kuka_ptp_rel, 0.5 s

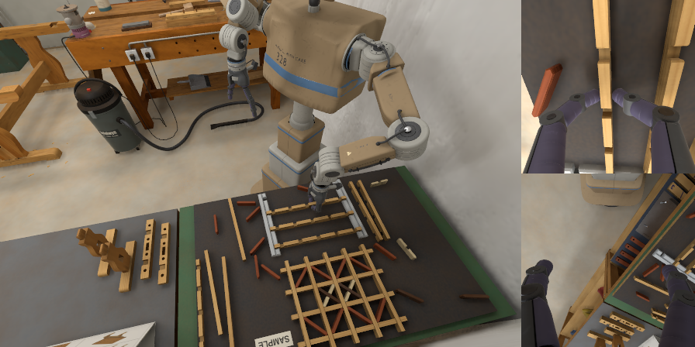R joints 131 -7 -110 89 -64 41 98, 346 -23 338, 0 0 -100, 0 100 0, 126, tips 0 -74 146, 0 74 147. L joints 73 56 -103 102 -63 -11 13, 320 355 42, -2 -8 -100, 50 86 -8, 12, tips 0 13 145, 0 -16 146. Torso joints 582. Base. Camera 774 601 881, -38 -48 -79, -75 66 -4

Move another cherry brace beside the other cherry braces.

R: PTP_REL {A1 -0.01, A2 0.12, A3 0.02, A4 0.13, A5 0.01, A6 -0.07, A7 0.02}
L: PTP_REL {A1 3.99, A2 1.33, A3 1.58, A4 6.85, A5 -5.62, A6 0.19, A7 2.64}
L: GRIP(21.7)
L: SET_thumb({thumb_x 0.0, thumb_y 3.3, thumb_z 1.0})
L: SET_index({index_x 0.0, index_y -1.7, index_z 0.2})
